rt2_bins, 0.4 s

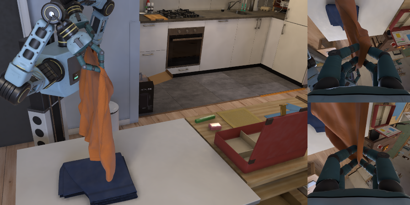R 417 -392 1329, 59 16 -79, 63 52 57, 0, tips 20 -9 130, 19 6 129, -19 6 129, -19 -8 130. L 257 -162 1329, 47 -32 -82, 77 61 20, 0, tips 19 8 128, 19 -4 128, -19 -5 129, -19 6 129. Base. Camera 806 -1224 1677, -20 86 -47, 97 24 4

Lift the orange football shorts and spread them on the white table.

0 128 128 128 128 128 128 255 128 128 128 128 128 128 128 128 128 128 128 128 128 128 128 128 128 128 255 128 128 128 128 128 128 128 128 128 128 128 128 128 128 128
